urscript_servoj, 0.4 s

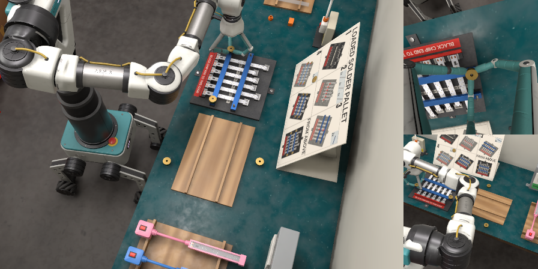R joints 82 -2 -84 80 75 -94 41, 585 175 7, 0 1 -100, 77 63 0, 18, tips 0 -15 166, 17 7 167, -12 7 166. Torso joints 282. Base. Camera 674 -792 1253, -10 45 -89, 99 15 -4
servoj([1.4303, -0.0276, -1.4636, 1.3927, 1.3140, -1.6329, 0.7142])
rq_move(229)
set_thumb([0.000, -0.015, 0.166])
set_index([0.017, 0.007, 0.167])
set_middle([-0.012, 0.007, 0.166])
set_torso([0.282])
set_base([0.000, 0.000, 0.0000])

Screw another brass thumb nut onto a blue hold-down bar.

servoj([1.4120, -0.0299, -1.4401, 1.4003, 1.2926, -1.6533, 0.9726])
rq_move(250)
set_thumb([0.000, -0.003, 0.159])
set_index([-0.004, 0.001, 0.156])
set_middle([0.002, -0.003, 0.157])
